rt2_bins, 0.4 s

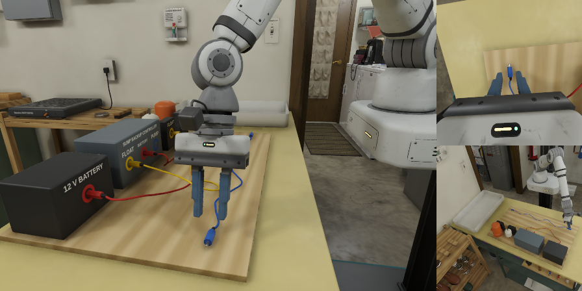R 498 440 69, 1 26 -97, 100 -5 0, 29. Base. Camera 410 803 308, 18 -93 -33, -98 -19 -2

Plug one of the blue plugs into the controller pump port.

0 129 128 120 128 128 128 187 128 128 128
